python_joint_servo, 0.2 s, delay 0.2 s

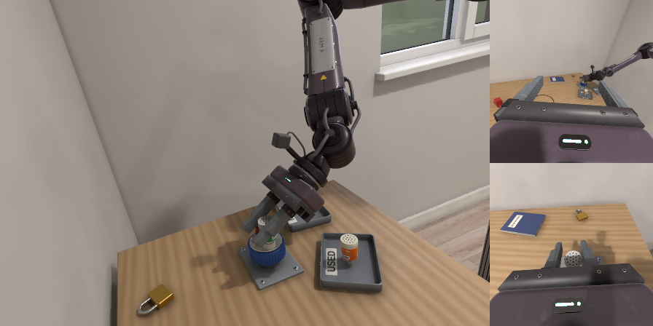R joints 63 92 -107 106 5 -48 -67, 466 -574 97, 63 -56 -54, -66 -75 0, 36. L joints 32 59 -26 119 -36 27 -108, 482 58 392, 22 -97 -7, -97 -23 8, 110. Torso joints 811. Camera 859 -360 437, -80 -43 -42, -41 90 -15
right.servo_j([1.101, 1.612, -1.875, 1.857, 0.091, -0.837, -1.165])
right.gripper.move(0.036)
left.servo_j([0.550, 1.035, -0.445, 2.073, -0.623, 0.472, -1.881])
left.gripper.move(0.110)
torso.move(0.811)

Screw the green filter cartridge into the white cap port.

right.servo_j([1.158, 1.737, -2.031, 1.916, 0.297, -0.545, -1.450])
left.servo_j([0.550, 1.035, -0.445, 2.071, -0.622, 0.472, -1.881])
